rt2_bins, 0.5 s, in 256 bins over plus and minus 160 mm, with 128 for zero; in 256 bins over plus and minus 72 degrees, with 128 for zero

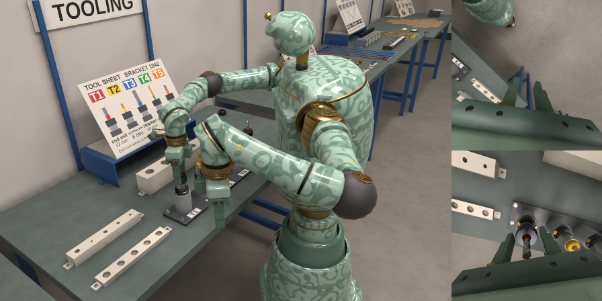R 490 110 965, 1 0 -100, -19 -98 0, 52. L 368 457 1064, 0 0 -100, 0 100 0, 30. Base. Camera 367 1116 1602, -2 -88 -48, -100 5 -4

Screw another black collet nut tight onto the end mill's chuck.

0 128 128 128 127 129 230 136 128 128 128 128 128 128 186 128 128 128
